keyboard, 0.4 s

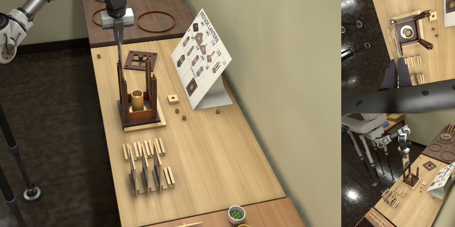R -170 859 1254, 0 100 6, 97 -1 23, 4. Base. Camera 1275, 2 70 71, 100 -2 0

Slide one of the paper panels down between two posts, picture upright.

> f7 x4
